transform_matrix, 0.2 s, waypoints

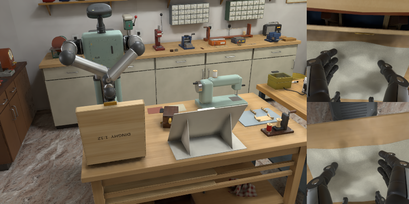R 359 4 808, 0 1 -100, 4 100 1, 100, tips 0 -60 145, 23 58 147, 0 58 147, -23 58 147. L 513 0 804, -1 0 -100, -2 -100 0, 99, tips 0 59 145, 23 -58 147, 0 -57 147, -23 -58 147. Base. Camera 2137 -17 1675, -89 17 -41, 20 98 -4
right matrix: -0.999 0.037 0.000 0.359 0.037 0.999 0.009 0.004 0.000 0.009 -1.000 0.808; gripper: 0.100; thumb: 0.000 -0.060 0.145; index: 0.023 0.058 0.147; middle: 0.000 0.058 0.147; ring: -0.023 0.058 0.147
left matrix: 1.000 -0.024 -0.005 0.513 -0.024 -1.000 -0.003 0.000 -0.005 0.003 -1.000 0.804; gripper: 0.099; thumb: 0.000 0.059 0.145; index: 0.023 -0.058 0.147; middle: 0.000 -0.057 0.147; ring: -0.023 -0.058 0.147
base: 0.000 0.000 0.000

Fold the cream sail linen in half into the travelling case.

right matrix: -0.999 0.040 0.006 0.359 0.040 0.999 0.004 0.004 -0.006 0.004 -1.000 0.800; gripper: 0.101
left matrix: 1.000 -0.025 -0.003 0.513 -0.025 -1.000 -0.006 -0.001 -0.003 0.006 -1.000 0.796; thumb: 0.000 0.060 0.145; middle: 0.000 -0.058 0.147; ring: -0.023 -0.058 0.146
base: 0.000 0.000 0.001
